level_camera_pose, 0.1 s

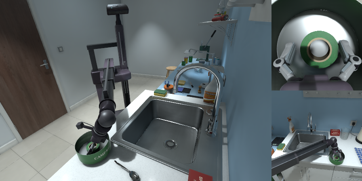R -261 506 466, -55 83 0, 0 0 100, 70. Camera 525, -4 43 90, 100 8 0
R435626366445583500500500600070

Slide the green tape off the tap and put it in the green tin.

R435626366443582499499500600070
